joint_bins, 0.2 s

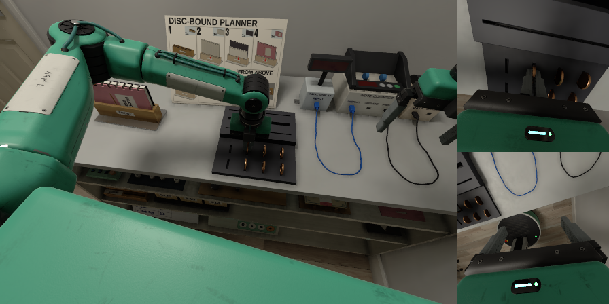R joints 100 58 -83 118 -78 101 -118, 486 -272 1011, 0 0 -100, 0 -100 0, 110. L joints 90 27 -104 108 86 -76 88, 516 64 802, 0 0 -100, 12 -99 0, 4. Torso joints 543. Base. Camera 125 18 1323, 55 16 -82, 27 -96 0

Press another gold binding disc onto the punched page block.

124 129 126 130 123 124 128 255 127 133 130 130 128 126 125 0 139 128 128 128
